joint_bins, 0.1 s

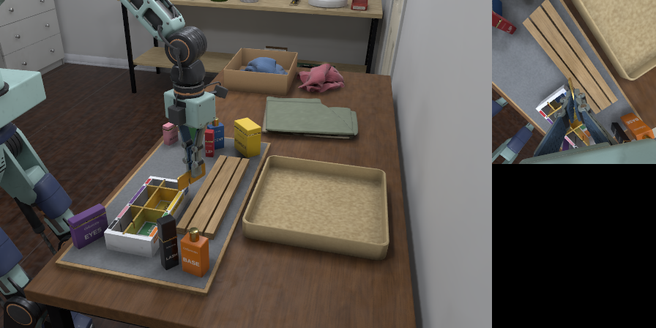R joints 0 45 -5 89 5 46 -72, 586 -36 891, 1 0 -100, 91 -42 1, 3. Torso joints 383. Camera 866 -873 1420, -16 85 -51, 98 20 2

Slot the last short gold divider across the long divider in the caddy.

131 125 121 134 134 126 146 0 128
